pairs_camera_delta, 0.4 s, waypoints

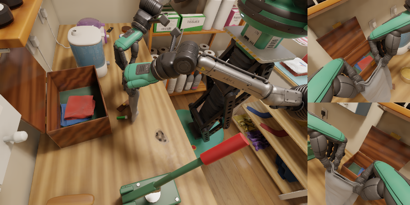R -94 -124 571, -5 81 58, -82 31 -49, 0, tips 16 40 125, 21 52 126, 4 49 125, -13 47 121, -28 49 110. L -64 -57 519, -19 39 90, 98 15 14, 0, tips 14 -37 126, 20 -51 126, 5 -51 126, -12 -47 122, -27 -49 110. Base. Camera 614, 10 -62 -78

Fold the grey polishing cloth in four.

R: position x=-2 y=-1 z=+2 rotation rx=+0.2 ry=+0.2 rz=+0.4 thumb thumb_x=+3 thumb_y=+31 thumb_z=-15 index index_x=-2 index_y=-19 index_z=-9 middle middle_x=+1 middle_y=-8 middle_z=-4 ring ring_x=+0 ring_y=+1 ring_z=+1 | L: position x=-1 y=+1 z=+0 rotation rx=-0.1 ry=-0.3 rz=+0.1 thumb thumb_x=+4 thumb_y=-33 thumb_z=-15 index index_x=-1 index_y=+19 index_z=-8 middle middle_x=+0 middle_y=+8 middle_z=-4 little little_x=+0 little_y=-1 little_z=+0 | base forward=+0 left=+0 turn_left=+0.0
